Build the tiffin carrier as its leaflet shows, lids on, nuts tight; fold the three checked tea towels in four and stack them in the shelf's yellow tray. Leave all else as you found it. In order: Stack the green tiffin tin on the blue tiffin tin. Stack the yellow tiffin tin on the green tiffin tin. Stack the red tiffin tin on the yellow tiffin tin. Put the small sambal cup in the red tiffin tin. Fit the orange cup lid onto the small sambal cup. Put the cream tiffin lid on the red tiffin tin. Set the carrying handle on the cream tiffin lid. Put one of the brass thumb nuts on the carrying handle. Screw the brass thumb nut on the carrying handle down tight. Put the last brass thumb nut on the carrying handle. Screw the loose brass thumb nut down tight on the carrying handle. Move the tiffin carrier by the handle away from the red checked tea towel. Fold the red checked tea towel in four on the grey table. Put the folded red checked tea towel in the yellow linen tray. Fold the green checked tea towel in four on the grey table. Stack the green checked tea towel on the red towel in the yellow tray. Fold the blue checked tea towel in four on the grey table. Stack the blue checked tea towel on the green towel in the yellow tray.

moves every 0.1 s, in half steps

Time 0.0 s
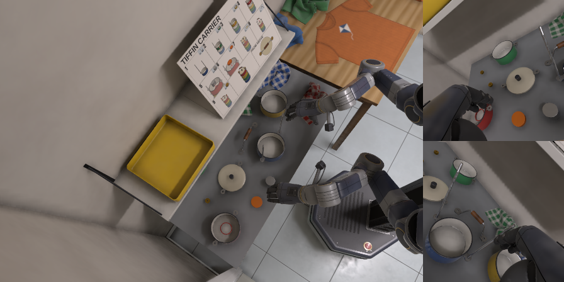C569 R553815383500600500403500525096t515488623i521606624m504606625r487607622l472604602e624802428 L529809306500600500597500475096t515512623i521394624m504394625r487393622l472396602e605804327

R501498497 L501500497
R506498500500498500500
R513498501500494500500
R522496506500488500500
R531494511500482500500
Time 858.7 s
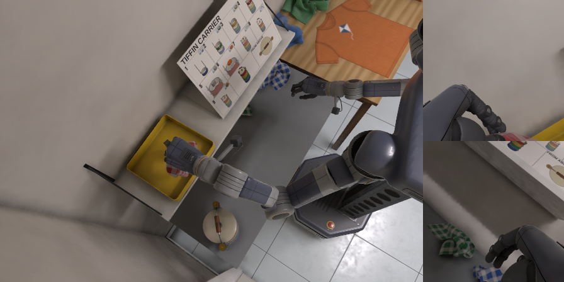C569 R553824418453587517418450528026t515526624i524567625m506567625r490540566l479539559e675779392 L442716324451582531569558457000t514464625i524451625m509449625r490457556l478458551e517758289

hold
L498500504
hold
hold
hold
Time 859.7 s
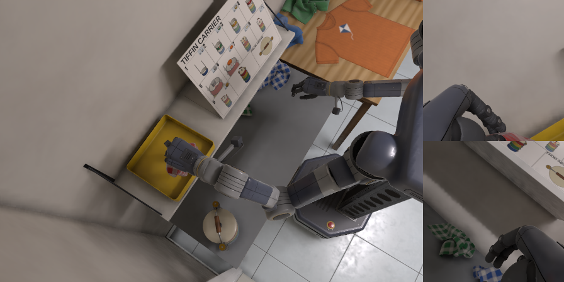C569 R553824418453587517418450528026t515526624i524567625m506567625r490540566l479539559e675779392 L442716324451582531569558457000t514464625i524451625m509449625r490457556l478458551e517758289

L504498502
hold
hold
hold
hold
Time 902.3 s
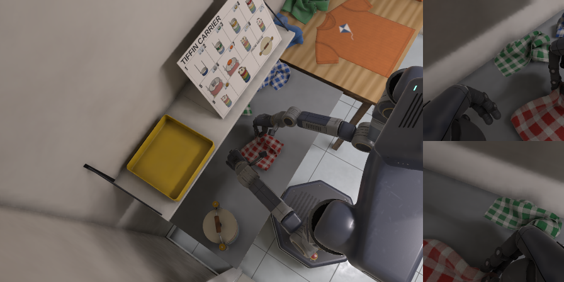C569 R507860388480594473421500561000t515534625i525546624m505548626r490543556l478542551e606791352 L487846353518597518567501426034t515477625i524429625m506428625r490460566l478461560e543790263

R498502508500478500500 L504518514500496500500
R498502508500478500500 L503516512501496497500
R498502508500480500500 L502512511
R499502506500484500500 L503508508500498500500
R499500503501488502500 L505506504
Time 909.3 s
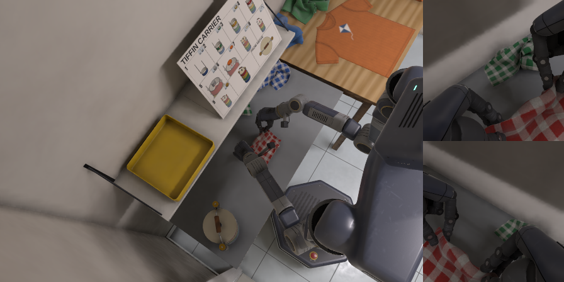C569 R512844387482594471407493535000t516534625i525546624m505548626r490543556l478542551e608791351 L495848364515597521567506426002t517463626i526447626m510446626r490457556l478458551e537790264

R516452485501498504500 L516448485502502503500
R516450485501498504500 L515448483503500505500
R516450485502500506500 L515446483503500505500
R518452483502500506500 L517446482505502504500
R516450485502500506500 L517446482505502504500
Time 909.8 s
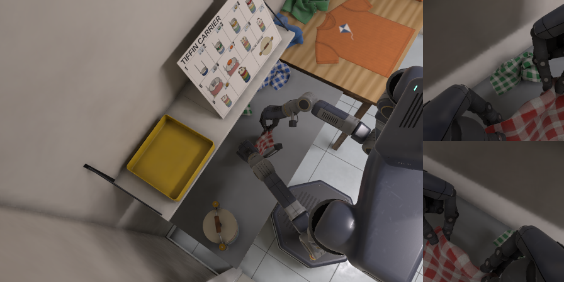C569 R516831383477593472407487534000t516534625i525546624m505548626r490543556l478542551e614790346 L499834360511596524566511426002t517463626i526447626m510446626r490457556l478458551e550790261

R516450485502500506500 L517444482505500504500
R515450483502498506500 L517444482505500504500
R516450485502498506500 L517444482505500504500
R516452485502500506500 L517446482506500506500e542492501
R516454485 L518446483e540492502
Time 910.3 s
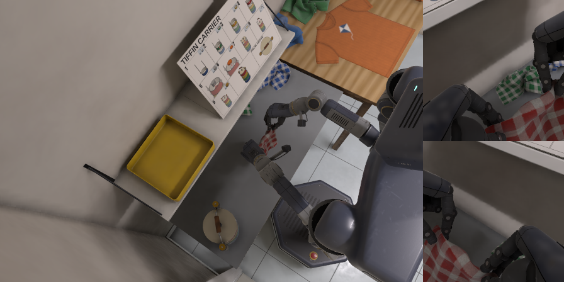C569 R520817379472592474408482534000t516534625i525546624m505548626r490543556l478542551e620788341 L503818355507595529566518427002t517463626i526447626m510446626r490457556l478458551e562789260

R514456486502500503500 L516450485505500504500e531492499
R512466489502500503500 L513460487
R507476493 L509472489502500503500
R504488495 L504484492501500502500
R502496496501498502500m500489493
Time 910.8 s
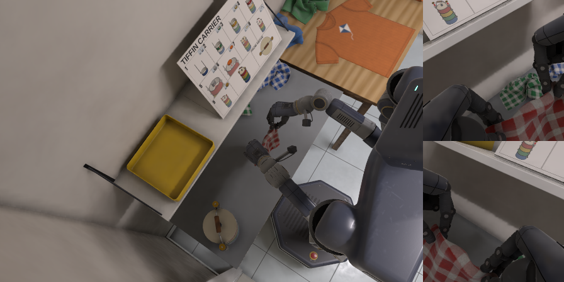C569 R522810377470592475408480534000t516534625i525546624m505547626r490543556l478542551e622788339 L505810353505595531566521427002t517463626i526447626m510446626r490457556l478458551e568787260

R502500499
hold
hold
hold
hold
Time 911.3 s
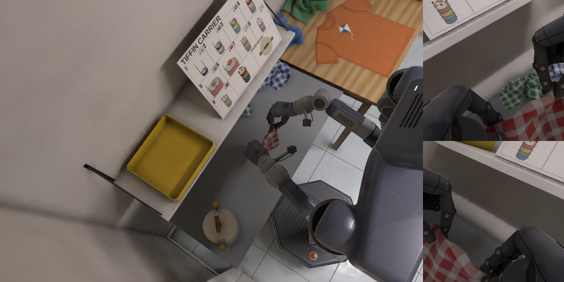C569 R522811377470592475408479534000t516534625i525547625m505547626r490543556l478542551e622787339 L505810353505595531566521427002t517463626i526447626m510446626r490457556l478458551e568787260

hold
hold
hold
hold
hold
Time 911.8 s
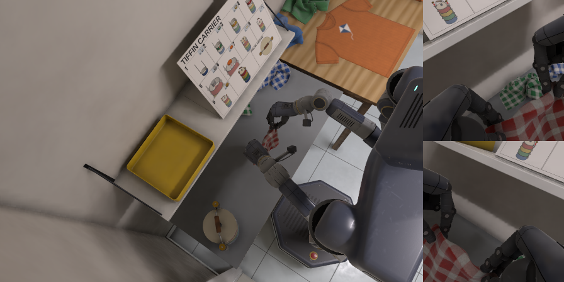C569 R522811377470592475408479534000t516534625i525547625m505547626r490543556l478542551e622787339 L505810353505595531566521427002t517463626i526447626m510446626r490457556l478458551e568787260

hold
hold
hold
hold
R498488494501500502500 L498488494501500502500
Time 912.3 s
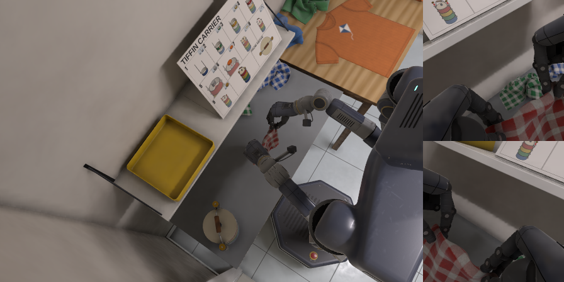C569 R521810377470592475408479534000t516534625i525547625m505547626r490543556l478542551e622787339 L505810353505595531566521427002t517463626i526447626m510446626r490457556l478458551e568787260

R495474489501500504500 L492474488503498505500
R491458482503500508500 L488458482504498507500
R487446477504500509500 L486446476506498508500
R483438475502500511500 L484438472505496511500
R483434475503500512500 L481434472506496513500
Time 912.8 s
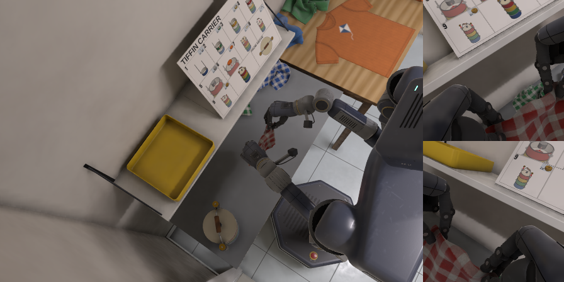C569 R517797372462590477410471533000t516534625i525547625m505547626r490543556l478542551e622788340 L501797348496593535566529430002t517463626i526447626m510446626r490457556l478458551e569787260

R482432473503498512500 L481434472508496512500
R482432473503498512500 L481434472507496510500
R481434472503500512500 L480434470507496510500
R480436473503500512500 L479434468505496511500
R477436469503500512500 L476436468505496511500
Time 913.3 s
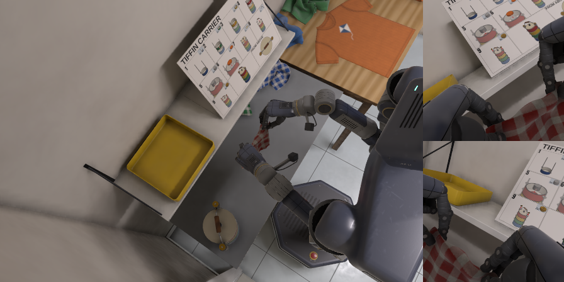C569 R511779365452586480414460532000t516534625i525547625m505547626r490543556l478542551e619789345 L494779340485590540565540435002t517463626i526447626m510446626r490457556l478458551e567787260

R475440466504500509500 L473440467506496508500
R474442464503500508500 L471444464504496507500
R471446464503500508500 L470446462504498507500
R467448462502498506500 L469448461504498507500
R466450460501498504500 L467452457
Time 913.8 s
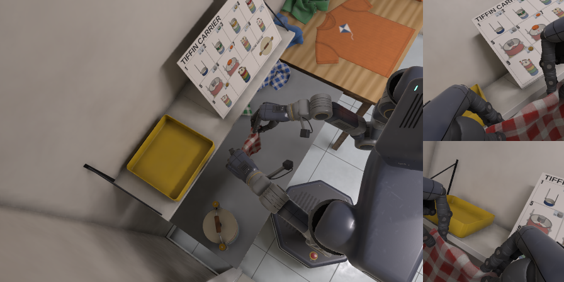C569 R502763355447583481417453530000t516534625i525547625m505547626r490543556l478542551e606791354 L485764330478587544564547439002t517463626i526447626m510446626r490457556l478458551e555790263

R465454458501500504500 L464456457502500503500
R464458457 L461456456
R463460455501500502500 L461458456501500502500
R463462455 L461462456
R464462457501500502500 L461462456e424488479
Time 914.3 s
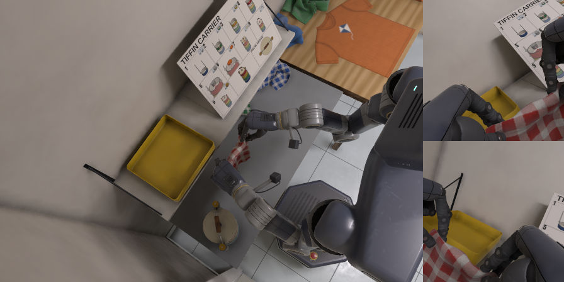C569 R491752344445582482418452530000t516534625i525547625m505547626r490543556l478542551e586788361 L474753319477586545563548439002t517463626i526447626m510446626r490457556l478458551e535790263

R464460457 L463460455501500502500e427482474
R463460455501498502500 L463462455e433480475
R462462458 L461462456e437476474
R460470462500500500500 L459468460e441474477
R458478465498500497500 L457476464498500497500e448474479
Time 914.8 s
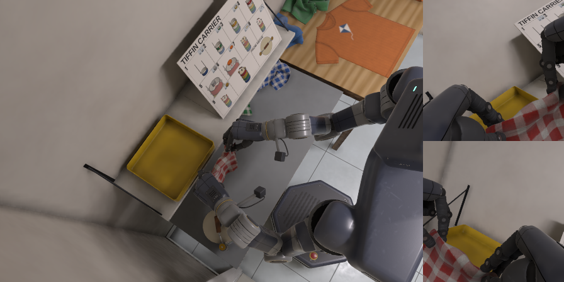C569 R479743332445582482418452530000t516534625i525547625m505547626r490543556l478542551e566779361 L462743307477586545563549439002t517463626i526447626m510446626r490457556l478458551e516784256

R458492473497500492500 L457490471494500494500e455474482
R460504479495500489500 L460502479490500492500
R462514487494500487500 L461512485491500489500
R464516493496498486500 L463514491491500489500
R467516500497500488500 L466514499490500492500
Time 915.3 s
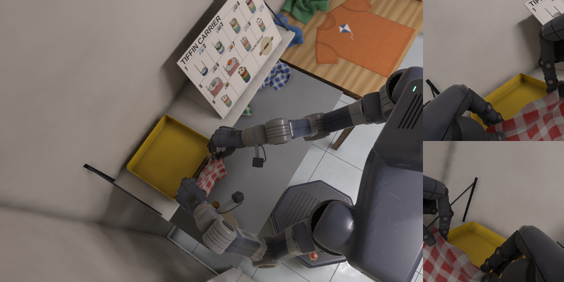C569 R467745327455587479413463532000t516534625i525547625m505547626r490543556l478542551e556772358 L450746302485592537566537435002t517463626i526447626m510446626r490457556l478458551e506778252

R470516505496500491500 L471512503491498494500
R482510505 L482508502
R498504504
hold
hold
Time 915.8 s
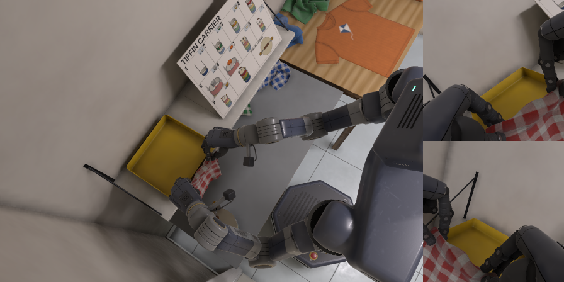C569 R464747328458588477412466532000t516534625i525547625m505547626r490543556l478542551e554770358 L447747303487593535568534435002t517463626i526447626m510446626r490457556l478458551e504776252

hold
R489506509498500497500 L490504507499500498500
R475510517498500494500 L476510514498500497500
R470512520 L469510518496500498500
R473510520498500497500 L472508519496500498500
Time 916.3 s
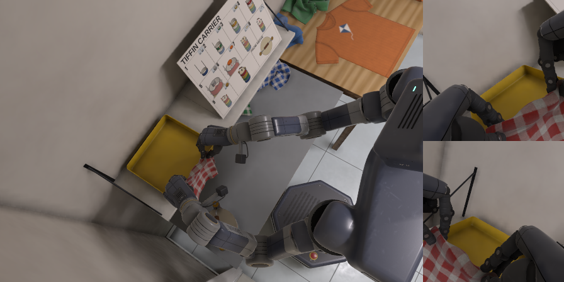C569 R459749330460589477411468533000t516534625i525547625m505547626r490543556l478542551e552769359 L442749305488594533568532434002t517463626i526447626m510446626r490457556l478458551e502775253

R477510523498500497500 L476508518498500497500
R478508522499500498500 L477508520499500498500
R477508523501500497500 L477506520497500499500
R476510521499500496500 L476508518496500498500
R474510522498500497500 L474508519
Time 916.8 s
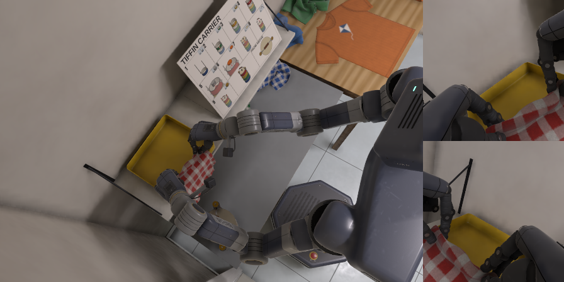C569 R451752335464590476410472533000t516534625i525547625m505547626r490543556l478542551e550766360 L434752311492595530569527433002t517463626i526447626m510446626r490457556l478458551e498772255

R474510522499500498500 L474508519499500498500
R476510521499500498500 L476508518499500498500
R477508520499500498500 L478508517
R478508522499500498500 L478508517497500499500
R478508522 L478508517
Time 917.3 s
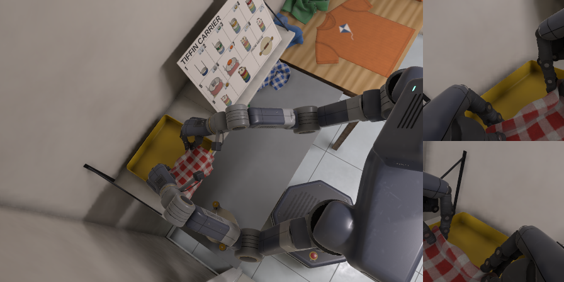C569 R444755340465590475409474534000t516534625i525547625m505547626r490543556l478542551e547763361 L427755315493596529569525433002t517463626i526447626m510446626r490457556l478458551e494769258

R477508523 L476508518
R476508521500500500500 L478508517
R477510520 L478506517
R479508519 L478506517
R481508518 L479506516
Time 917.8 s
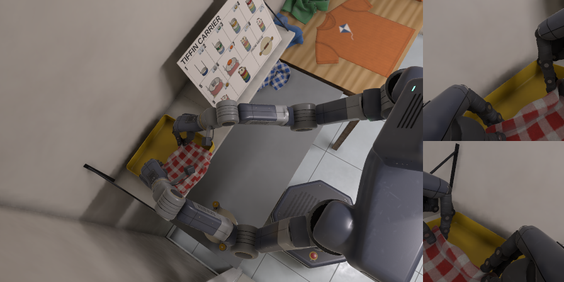C569 R436758345466590475409475534000t516534625i525547625m505547626r490543556l478542551e545759362 L419758321493596528569525433002t517463626i526447626m510446626r490457556l478458551e491767260

R482508519 L479506516
R480506520 L479506516501500502500
R479508519501500502500 L478506514
R479508519 L478506514
R480508520499500503500 L479508516501500502500e491488504
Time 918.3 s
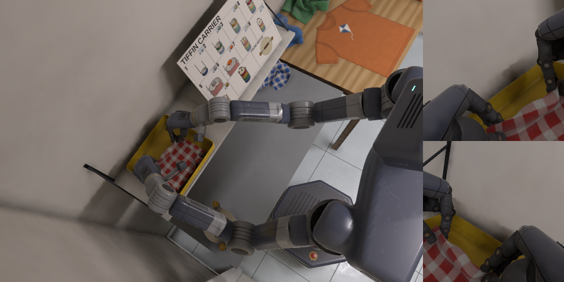C569 R429760350465590475409474533000t516534625i525547625m505547626r490543556l478542551e542755363 L412761325493595529569525433002t517463626i526447626m510446626r490457556l478458551e489764263

R480508520499500503500 L479506516
R480508520 L479506516501500502500
R480506520501500502500 L479506516
R482508519 L479506516501500502500
R483506518501500502500 L481506515
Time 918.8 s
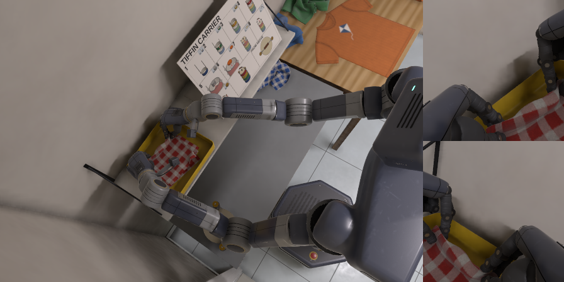C569 R423763354464590475410473533000t516534625i525547625m505547626r490543556l478542551e540751364 L406763330492595530569526433002t517463626i526447626m510446626r490457556l478458551e486761265

R485506517 L486506512501498502500
R492502510 L493500507
hold
hold
hold
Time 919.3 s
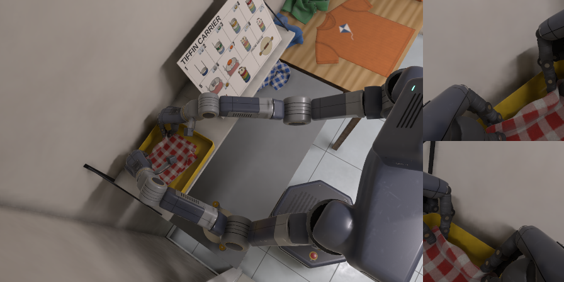C569 R421764356464590475410473533000t516534625i525547625m505547626r490543556l478542551e539748364 L404764331492595530569527433002t517463626i526447626m510446626r490457556l478458551e485760266

R505500504 L504500499
R503506505 L501504502
R499512506 L498510504
R497514507 L498514504
R499512506 L498514504
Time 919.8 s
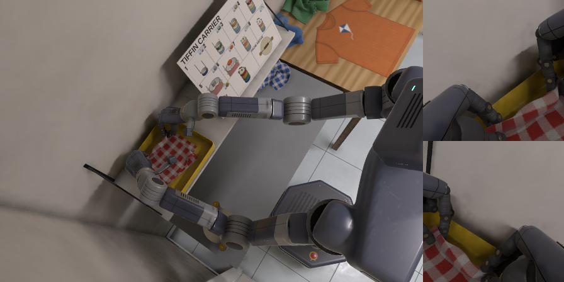C569 R420766357464590475410473533000t516534625i525547625m505547626r490543556l478542551e538748364 L403767332492595530569527433002t517463626i526447626m510446626r490457556l478458551e486760267

R501514504 L498512504
R501512504t502526490i495491496 L499512503
R501510504t501521493i497495498m500494496r500499502l500499501 L501508502t500478492i496510496m496510495r500501502l500501501
Rt500512497i499502500m501502498r500499504l501497503 L501504502t499489496i497503498m497505497r500502506l501502505
Rt499502499i500510501m501510500r500496507l501498507 Lt499500499i498496499m498497499r500501506l500501506
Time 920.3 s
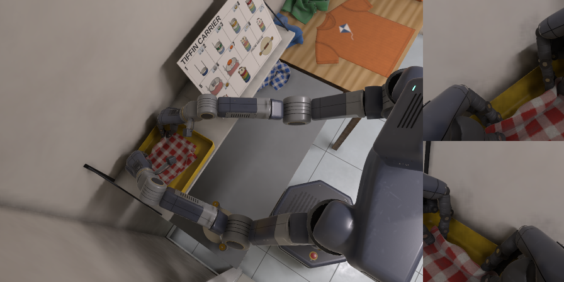C569 R419769358464590475410473533000t517536625i525550626m506550625r490542559l479540553e538748364 L402769332491595530569527433004t516463626i524445626m507445626r490458559l478460554e486761267

R506502501i500510500m501510500r500498508 Lt499501499i499496499m499497499r500502508l501502507
Rt498499499i499509499m501508500 Lt499501499i499497499m499497499
Ri499504500l500500502 Lt499501499i500498499m499498499
Ri499500500m500501500 Lt499501499i500500499m500500499l500500501
Rt500497500i500501500m500501500r500500501l500500501 Lt499503499i500498500m500498500
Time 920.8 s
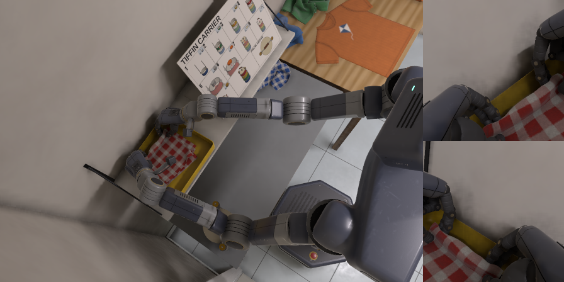C569 R419769358464590475410473533009t515536624i523559625m507559625r490540566l479539559e538748364 L402769332491595530569527433009t515465624i524441625m506441625r490460566l479461559e486761267

Lt500502500
R504498499t500496500i500504500m500503500 Lt500504500i500496500m500496500
Li500497500m500497500
Rt500496500i500504500m500504500 L504498499t500504500i500496500m500496500
R504496499i500502500 L504496499
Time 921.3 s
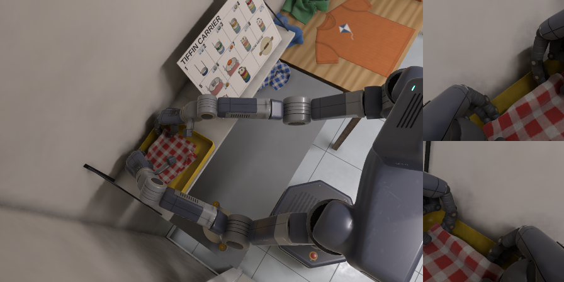C569 R419769358464590475410473533018t515530624i523564625m507563625r490540566l479539559e538748364 L402769332492595530569527433019t515470624i524436625m506436625r490460566l479461559e486761267

R506494498i500502500 L504494499
R507486500 L506486501
R506478501t500499500m500501500 L506476501t500501500m500499500
R506468501 L506468498
R507464500i500501500m500501500 L506464498t500502500i500499500
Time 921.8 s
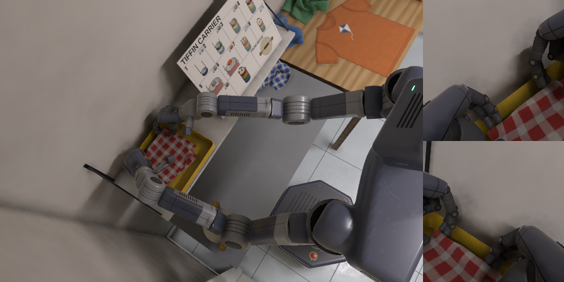C569 R419764357464590475410473533021t515529624i523565625m507565625r490540566l479539559e538747364 L402764332491595530569527433021t515471624i524435625m506435625r490460566l479461559e485759267

R507464500 L504464499
R506462498t500498500i500501500m500501500 L507462500i500498500m500499500
R511462495501500502500 L512460497i500499500
R518462491i500501500m500501500 L518462491501500502500t501501500i500499500m500499500
R531464485501500504500 L529462483503500505500m500499500
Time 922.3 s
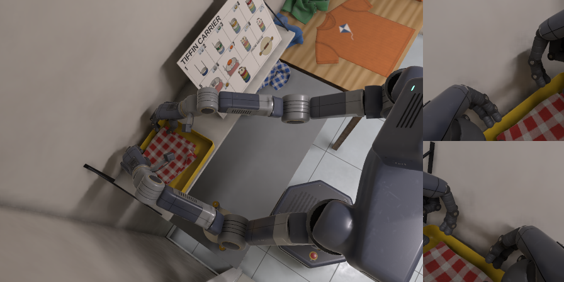C569 R421754356463590476410472533024t515527624i523566625m507566625r490540566l479539559e537745364 L404754331490595531569528434025t515473624i524434625m506434625r490460566l479461559e483756267

R542466477502500506500i500501500m500501500 L539466476505500504500i500499500m500499500
R549470472502500506500 L546470472505502504500
R549470470503498508500t500499500i500501500m500502500e517530503 L549472470505502504500t500501500i500499500m500499500e515520476
R549474470503500508500e517528503 L549474470505500504500e517520475
R548474471502500506500t500498500i500501500 L548472471504500507500t500502500i500499500m500499500
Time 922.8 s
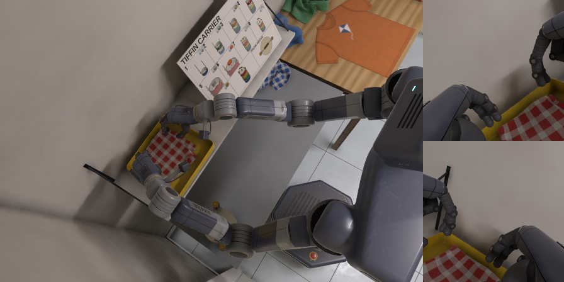C569 R433746348456587478412465533027t514526624i524568625m507568625r490540566l479539559e542755364 L416746322486592535567535435027t515474624i524432625m506432625r490460566l479461559e487762261

R548474471502498506500i500501500 L549472472504500507500m500499500
R549474470502500506500i500501500m500501500 L549474472505500504500i500499500m500499500
R548474471502500506500i500501500 L548474471505500504500
R544474473502500506500 L544474473505500504500
R536480478502500503500 L536478478
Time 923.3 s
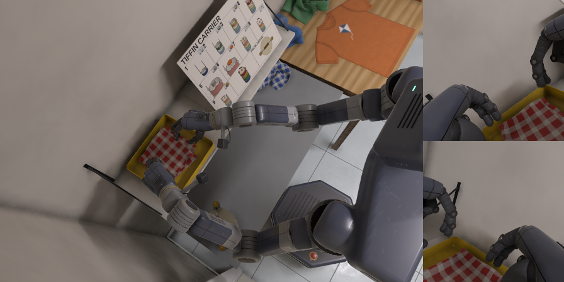C569 R445739340451585480415459532029t514525624i524569625m507569625r490540566l479539559e546761362 L428739315481590540566541437029t515475624i524431625m506431625r490460566l479461559e492767257

R526486485502498503500 L527486487501502502500
R516492494 L514492493
R507498500500500500500
hold
hold
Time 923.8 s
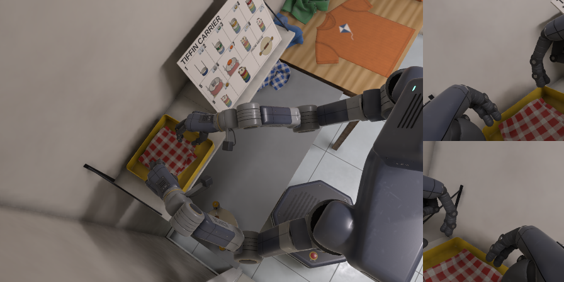C569 R447738339451585480415458531029t514525624i524569625m507569625r490540566l479539559e547762362 L430738313481590540565542437029t515475624i524431625m506431625r490460566l479461559e493768256

hold
hold
R506496501 L506496501
R506496501 L507496503
hold
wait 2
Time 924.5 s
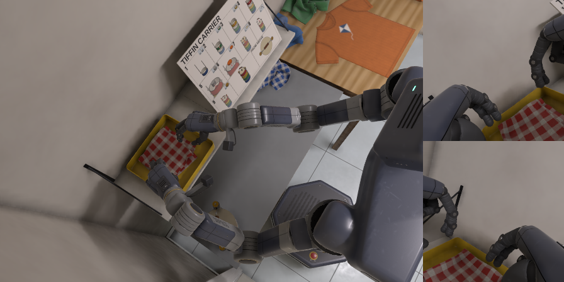C569 R447738339451585480415458531029t514525624i524569625m507569625r490540566l479539559e547762362 L430738313481590540565542437029t515475624i524431625m506431625r490460566l479461559e493768256

R517498501 L514498500501500502500i500499500m500499500
R533500502501500502500 L528498498
R552500506504502502500 L544498497501500502500
R568500508506502501500t501499500i500501500 L557500498502502503500t500501500
R582500508507502503500 L567500499502502503500
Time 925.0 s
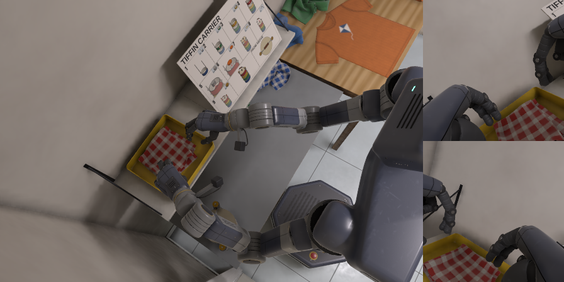C569 R457738339450585482416456531029t515525624i524569625m507569625r490540566l479539559e551767363 L438738313480589541564544437030t515475624i524430625m506430625r490460566l479461559e497771256

R590502510507502503500m500501500 L573500497502502503500
R593502510507504503500 L575502498502502503500
R596504511508504502500 L574502499502502503500
R595510516507502500500 L575506501
R592516523507504500500t500499500 L575510505501502502500
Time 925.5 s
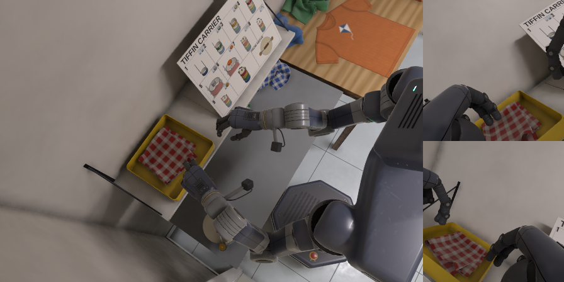C569 R482739342447584489418452530031t515524624i524570625m507570625r490540566l479539559e563777363 L458739312477587544562547437031t515476624i524430625m506430625r490460566l479461559e506779256

R587526534508504497500 L573518512501502504500
R583534541509504496500 L570524516
R572544551508504494500 L566534523497504502500
R564552556508504494500 L558544529497504502500t500501500i500499500m500499500
R557554561508506494500 L549550535495504503500
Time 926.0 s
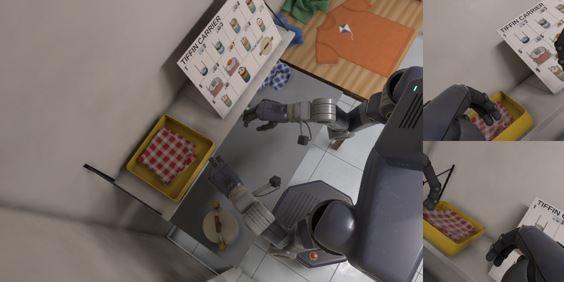C569 R502750354449586498418452530032t515523624i524570625m507570625r490540566l479539559e585787362 L475747317476587543559549436031t515476624i524430625m506430625r490460566l479461559e525787260

R554556560507506493500 L543554536494504502500
R554556560507504493500 L540558538494504502500
R554558560507504493500 L537560538494504502500
R553558561510506493500 L537560538494504502500
R551556559510506493500 L537560538494504502500
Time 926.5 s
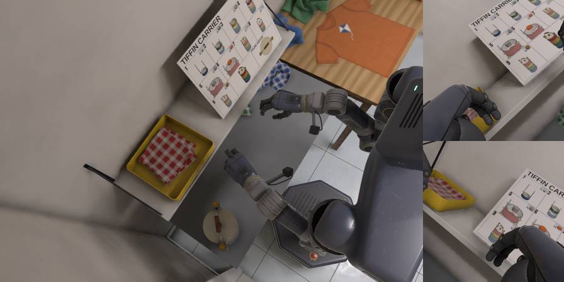C569 R517766372455589507416455530032t515523624i524570625m507570625r490540566l479539559e613790349 L486764327476589539556546431033t515477624i524429625m507429625r490460566l479461559e552790264

R550558561507504493500 L535560539494502502500
R547558560506504491500 L532560537493502500500
R543560561503504491500 L526562536492504498500e552486495
R539562558502502489500 L521564532491506497500e535490498
R533564557501500487500 L513564527489506495500
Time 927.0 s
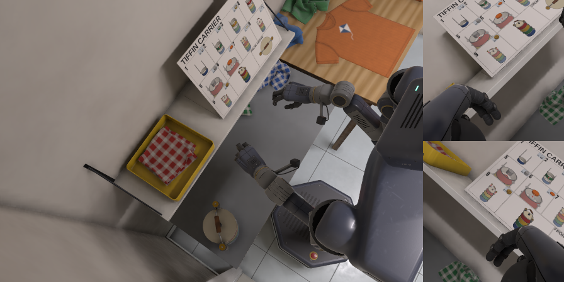C569 R530782388463592512414461531032t515523624i524570625m507570625r490540566l479539559e624786336 L494781337478592533554539425033t515477624i524429625m507429625r490460566l479461559e569787262

R527562559498500487500 L508564526488506493500
R523562557496500483500 L501566523487506492500
R521560553496500483500 L496564519487506492500
R518554548496500486500 L497558517487506492500
R515546541497500488500 L497548514488506493500
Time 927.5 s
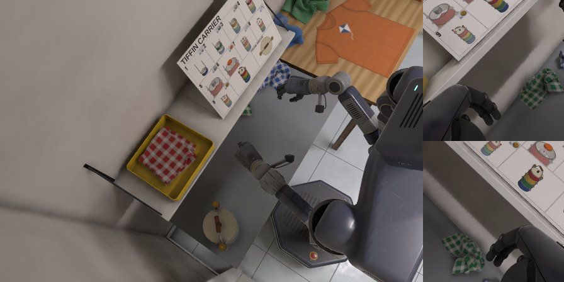C569 R536798402474596509409473532032t515523624i524570625m507570625r490540566l479539559e618788339 L495798343485596523552528419033t515477624i524429625m507429625r490460566l479461559e564788261

R513534530498500489500 L499536510492504496500
R510522519498500494500 L501524504495502496500
R506510508 L500512500
hold
hold
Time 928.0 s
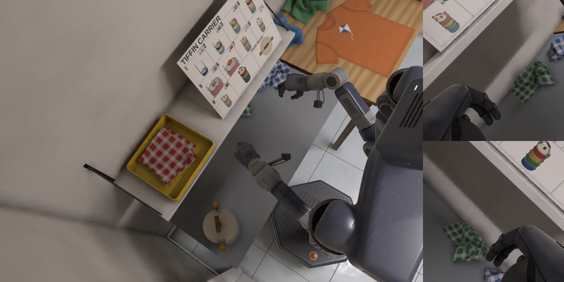C569 R539805409480598507408479532032t515523624i524570625m507570625r490540566l479539559e615789341 L494805345490598518550521416033t515477624i524429625m507429625r490460566l479461559e561789261

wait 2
R501500497 L499500498
R498500497
hold
L501500497
hold
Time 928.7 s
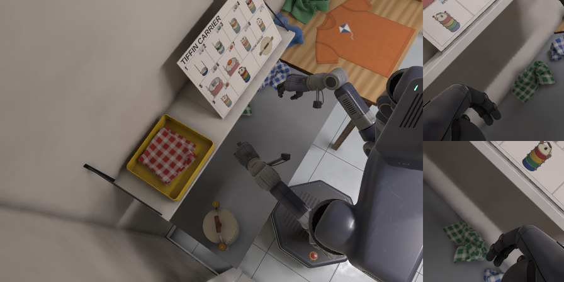C569 R538805408480598507408479532032t515523624i524570625m507570625r490540566l479539559e615789341 L494805345489598518550521416033t515477624i524429625m507429625r490460566l479461559e561789261

hold
R502502499 L502502499
R502514499e497514499 L502514499e499514503
R503528498e497532499 L502528499e499532503
R503542498e498542501 L502540499e500542500
R501550497e502542499 L501550497e504542499
